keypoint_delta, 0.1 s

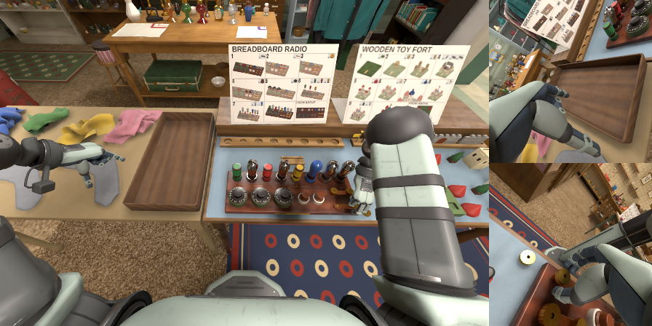R 376 584 261, -1 100 0, -22 0 -98, 34, tips 12 16 104, 20 62 105, 5 63 105, -8 34 55. L -374 421 282, 0 100 0, -52 0 -86, 61, tips 12 11 103, 13 -89 104, 5 -36 62, -9 -34 55. Base. Camera 1397, 0 80 59, 100 -1 0

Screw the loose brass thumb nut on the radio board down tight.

R499500500500499495502499504t501501500i500500500m500499500r500500499 L499500500499501496503500504t500500500i500499500m500500500r500500500 B500500500
